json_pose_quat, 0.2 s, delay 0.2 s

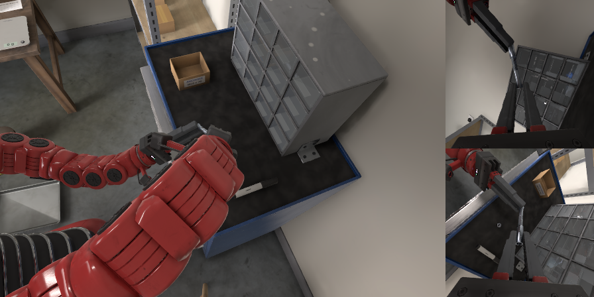R 743 -24 203, 29 54 -79, 59 55 59, 13. L 725 51 137, 88 -5 47, 43 -34 -84, 12. Camera 628 -257 699, 23 38 -90, 93 -37 8
{"right": {"position": [0.743, -0.024, 0.203], "rotation": [0.036, 0.351, 0.879, 0.321], "gripper": 0.013}, "left": {"position": [0.725, 0.051, 0.137], "rotation": [0.482, -0.409, 0.313, -0.709], "gripper": 0.012}}

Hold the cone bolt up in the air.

{"right": {"position": [0.742, -0.022, 0.201], "gripper": 0.000}, "left": {"rotation": [0.481, -0.409, 0.313, -0.709], "gripper": 0.000}}
